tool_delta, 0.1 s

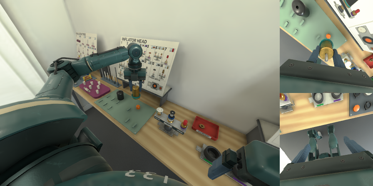R 209 264 22, 0 100 0, 79 0 -61, 110. L -24 308 449, 0 100 0, 100 0 -10, 41. Base. Camera 479, 0 60 80, 100 0 0

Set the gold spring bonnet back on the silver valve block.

R500500500 L479534485500499481487 B500500500
